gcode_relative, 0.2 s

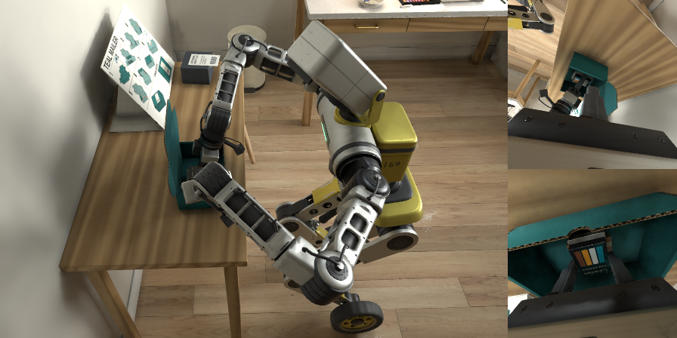R 470 -10 43, 31 2 -95, -4 100 1, 55. L 443 193 186, 16 -54 -82, 96 29 0, 0. Base. Camera 357 860 985, -4 -68 -73, -100 6 0

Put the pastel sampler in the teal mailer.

T1 G91 G1 X0.8 Y-0.5 Z-0.2 A0.4 B0.3 C0.0 S74.2
T2 G91 G1 X0.0 Y0.0 Z0.0 A0.0 B0.0 C0.0 S0.2
